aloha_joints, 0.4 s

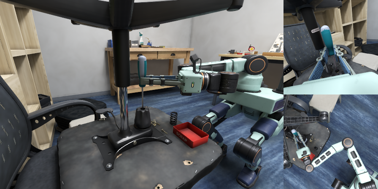R joints 39 98 92 112 -8 -105 84, 699 -27 774, 84 -54 0, -54 -84 2, 21. Torso joints 24. Base. Camera 942 390 886, -45 -83 -33, -88 47 0
[0.686, 1.710, 1.598, 1.963, -0.144, -1.840, 1.474, 0.15, 0.024, 0.000, 0.000, 0.000]

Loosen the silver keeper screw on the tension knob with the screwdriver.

[0.919, 1.708, 1.566, 2.130, -0.124, -1.506, 1.489, 0.00, 0.024, 0.000, 0.000, 0.000]
